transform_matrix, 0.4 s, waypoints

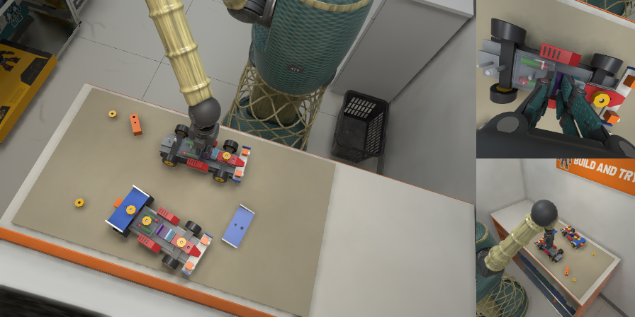R 565 -226 97, 0 0 -100, 3 100 0, 14. Base. Camera 1020 -96 1083, -42 -1 -91, -26 96 11
matrix: -1.000 0.031 -0.002 0.565 0.031 1.000 -0.001 -0.226 0.002 -0.001 -1.000 0.097; gripper: 0.014
base: 0.000 0.000 0.000

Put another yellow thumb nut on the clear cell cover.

matrix: -0.997 -0.076 0.000 0.580 -0.076 0.997 0.000 -0.244 0.000 0.000 -1.000 0.148
base: 0.000 0.000 -0.001
